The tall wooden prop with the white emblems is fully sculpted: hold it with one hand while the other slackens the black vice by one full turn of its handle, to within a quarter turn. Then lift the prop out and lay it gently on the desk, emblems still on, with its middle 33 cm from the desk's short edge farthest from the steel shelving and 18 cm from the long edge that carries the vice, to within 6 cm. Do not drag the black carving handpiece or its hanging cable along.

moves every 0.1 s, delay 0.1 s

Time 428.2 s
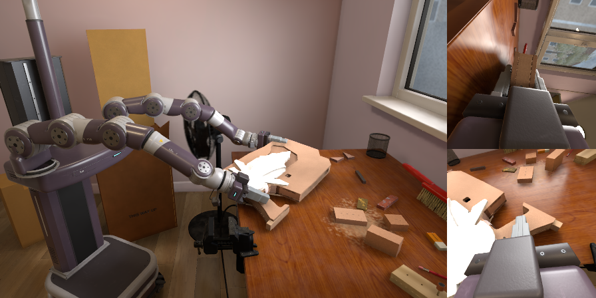C523 R535633445589546502502499400000e421575454 L574629551591506459502400491042e464588566

hold
R496500500 L498497499499500499516
R496502500 L498496499497500499537
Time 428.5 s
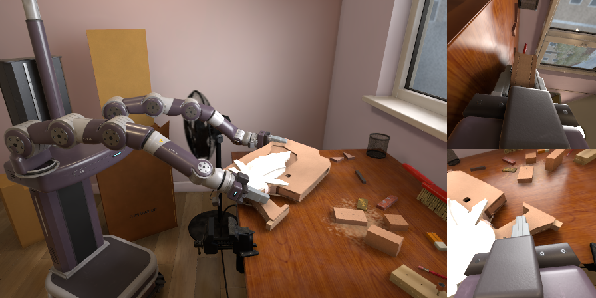C523 R535633445589546502502499400000e421575454 L574629551591505459502400491042e464588566

R497504500 L497496499496500499500
R497506500 L497497499495500499516
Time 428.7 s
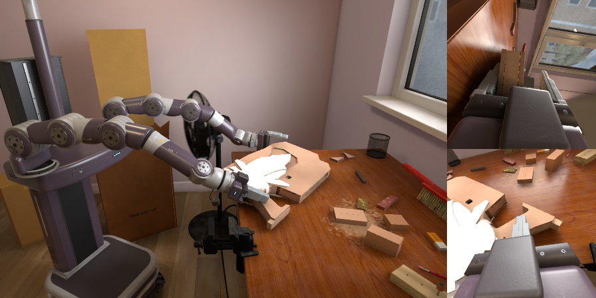C523 R535633445589545502502500400000e421575454 L574628551591503459501400494079e464588566

L498499499496500499500
L498500500497500499500
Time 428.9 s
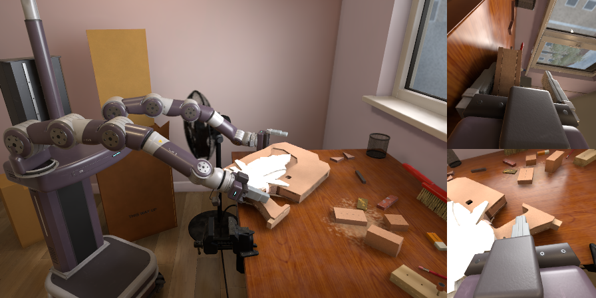C523 R535632445590544502502499400000e421576454 L574627551591501459500400497094e464589566

L495500501498500500500
L490499504
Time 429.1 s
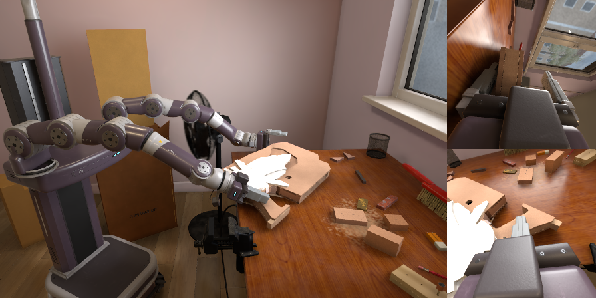C523 R535633445590544502502499400000e421576454 L574628551591500459500400499094e464590566

L483498507
L477499509
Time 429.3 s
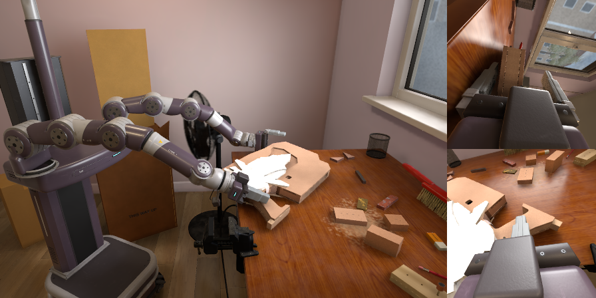C523 R535633445590544502502499400000e421576454 L571628552591500459500400500094e463588566

L471499512
L466498514
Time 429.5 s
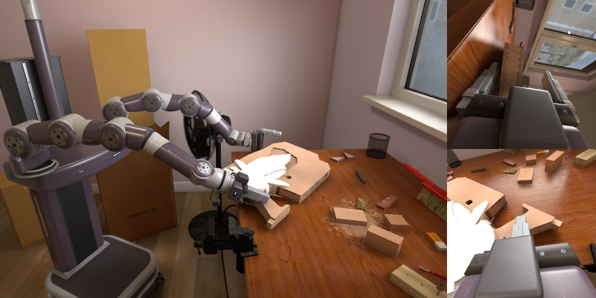C523 R535632445590544502502499400000e421576454 L566628554591500459500400500094e463583568

R495503501 L464496515
R495500501 L465493515
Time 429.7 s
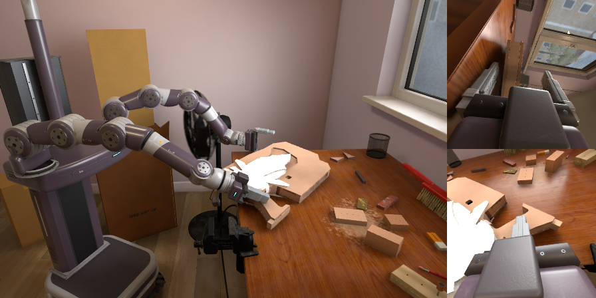C523 R535632445590544502502500400000e421576454 L559627558591500459500400500094e461577570

R496497500 L471482512
R496495500 L478472508
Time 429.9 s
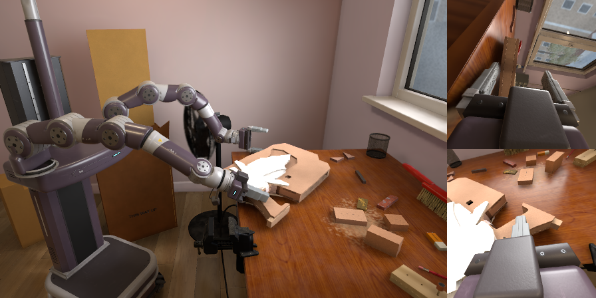C523 R535631445590545502502500400000e421575454 L552626561591500460500400499094e459572573

R495492500 L487469504
R493486500500500501530 L493472502
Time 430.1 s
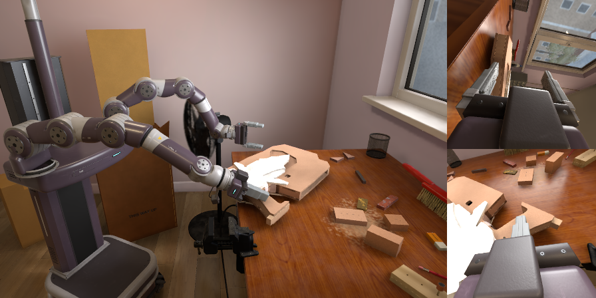C523 R535630445589545502502499400000e421574454 L548619562591500460500400499094e457565574

R489476500500500500500 L497478501
R483471500500500500540 L498484500
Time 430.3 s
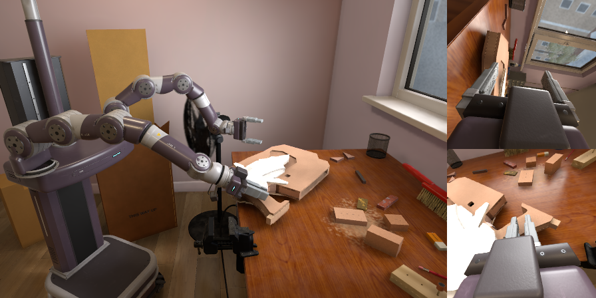C523 R534627445589546502502500400029e420570454 L547614563591500459500400499094e455560575

R474469500500500500540
R468472500500500500538 L499496500
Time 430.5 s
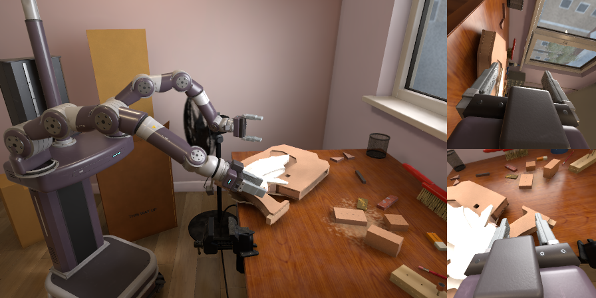C523 R530621445589545501502499400069e418563454 L547612563591500459500400500094e454557575

R467479500
R469486500
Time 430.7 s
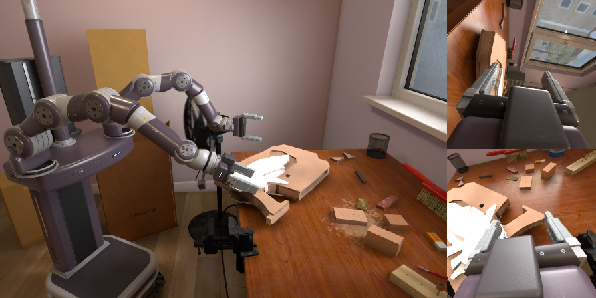C523 R523615444589545501502499400094e413554455 L547611563591500459500400499094e454557575

R476492500
R484495500
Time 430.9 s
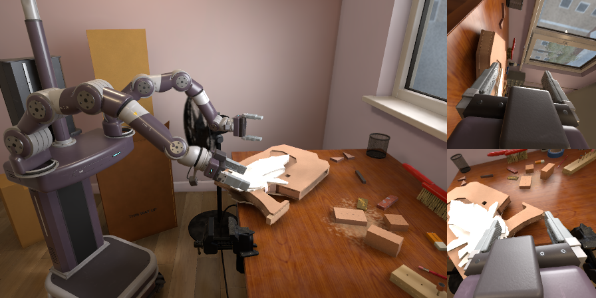C523 R517613444589545501501499400094e409548455 L547611563591500459500400499094e454557575

R492498500
hold
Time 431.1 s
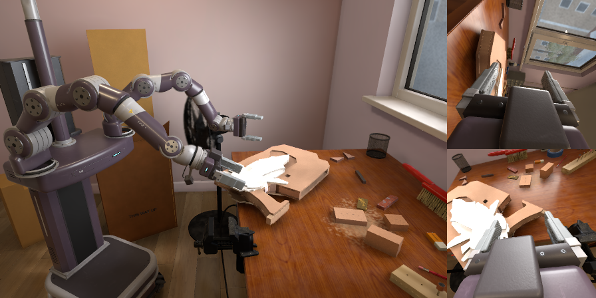C523 R515612444589545501502499400094e407545455 L547611563591500459500400499094e454557575

hold
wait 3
R500499500
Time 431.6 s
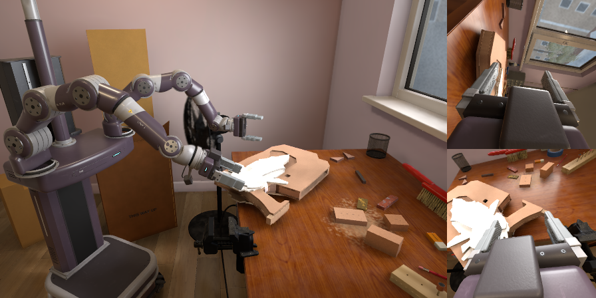C523 R515612444589545501502499400094e407545455 L547612563591500459500400499094e454557575

R501499500
hold
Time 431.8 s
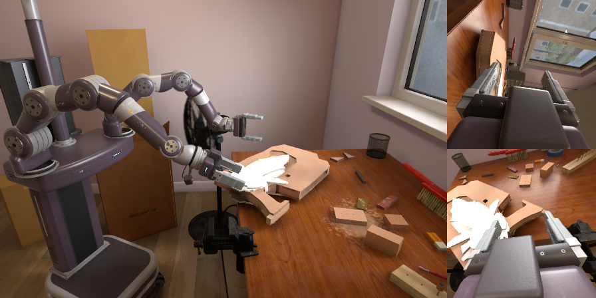C523 R515612444589546501502499400094e407545455 L547611563591500459500400499094e454557575

hold
hold
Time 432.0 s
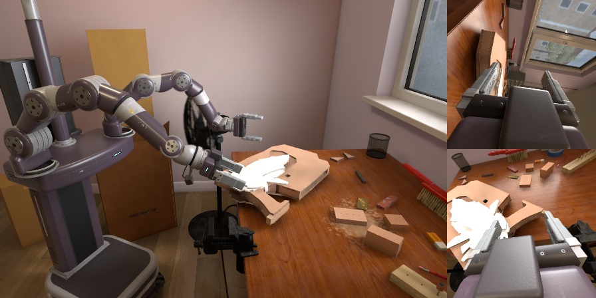C523 R515612445589546501502499400094e407545455 L547612563591500459500400499094e454557575

hold
hold
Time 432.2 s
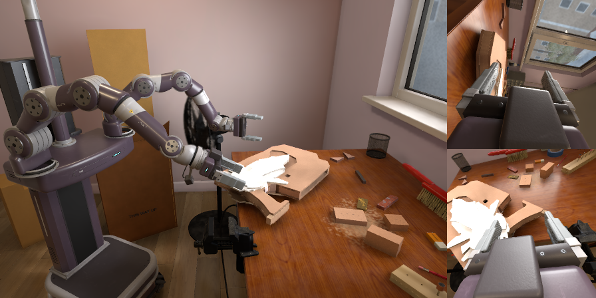C523 R515612445589545501502499400094e407545455 L547612563591500459500400499094e454557575

hold
hold
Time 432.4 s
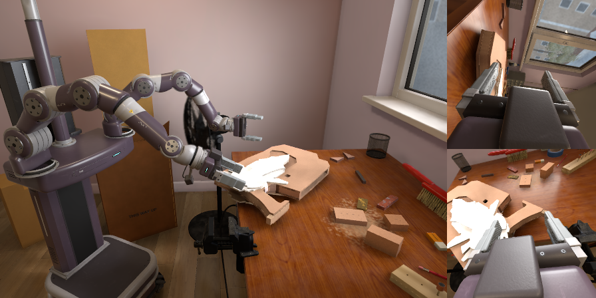C523 R515612445589545501502499400094e407545455 L547612563591500459500400499094e454557575

hold
hold
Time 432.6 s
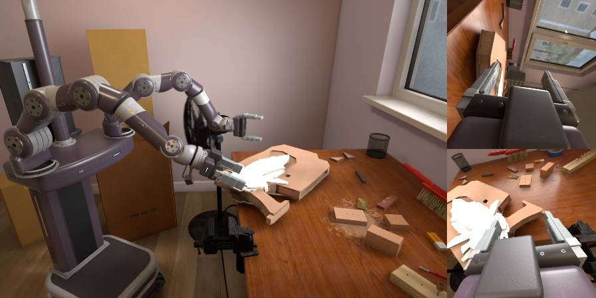C523 R515612445589545501502499400094e407545455 L547612563591500459500400499094e454557575

done
